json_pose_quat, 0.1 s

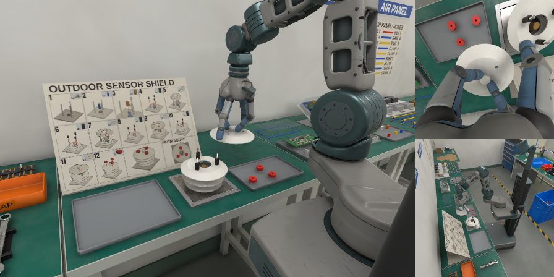R 526 45 139, 1 0 -100, 76 65 1, 17, tips 0 -17 157, 98 0 155, 0 19 157, -97 0 156. Base. Camera -136 396 411, 85 -34 -40, -35 -94 5
{"arm": {"position": [0.526, 0.045, 0.139], "rotation": [0.005, 0.419, 0.908, 0.002], "gripper": 0.017, "thumb": [0.000, -0.017, 0.157], "index": [0.098, 0.000, 0.155], "middle": [0.000, 0.019, 0.157], "ring": [-0.097, 0.000, 0.156]}, "base": [0.000, 0.000, 0.000]}

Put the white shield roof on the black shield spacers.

{"arm": {"position": [0.494, 0.088, 0.147], "rotation": [0.000, 0.419, 0.908, 0.001], "gripper": 0.003, "thumb": [0.000, -0.004, 0.150], "middle": [0.000, -0.001, 0.146]}}
